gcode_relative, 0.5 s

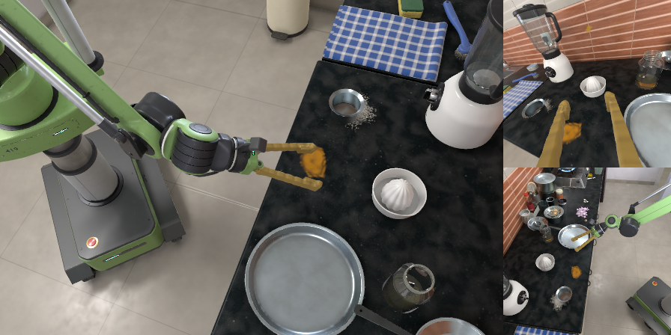R 667 590 1001, 29 84 -46, 94 -35 -4, 71. Camera 1018 339 1768, -46 16 -87, 41 91 -6

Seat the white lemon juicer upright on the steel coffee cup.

G91 G1 X45.7 Y101.1 Z-39.8 A-3.9 B-0.7 C-5.9 S71.0
